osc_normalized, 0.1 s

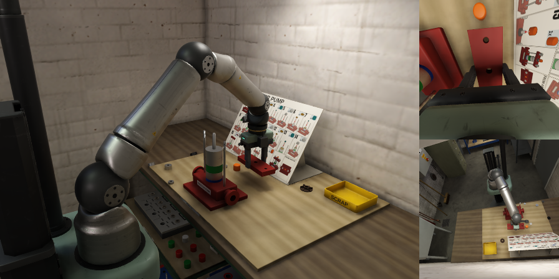R 622 171 87, 0 0 -100, 100 -7 0, 58. Base. Camera -92 -689 597, 48 80 -35, 85 -52 -1

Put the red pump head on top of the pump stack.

[-0.077, 0.000, 0.112, 0.000, 0.002, 0.020, 0.13, 0.000, 0.000, 0.000]
